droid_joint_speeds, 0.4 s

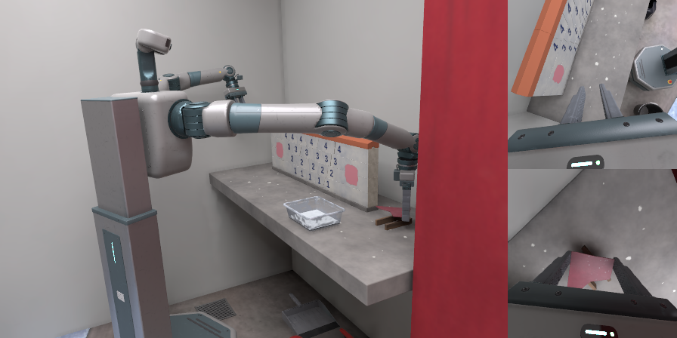R joints 93 67 -122 52 -70 67 52, 560 -756 51, 0 0 -100, -94 -33 0, 95. L joints 106 28 -102 51 -54 86 112, 777 209 339, -1 -41 -91, -100 1 0, 34. Torso joints 722. Base. Camera -785 -1245 592, 72 65 -25, 66 -75 -6

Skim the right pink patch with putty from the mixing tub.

[0.64, 0.39, 0.09, 0.97, -0.48, 0.55, 0.55, 0.33, 0.00, -0.01, 0.00, -0.02, 0.00, 0.00, -0.01, 0.74, 0.000, 0.000, 0.000, 0.000]
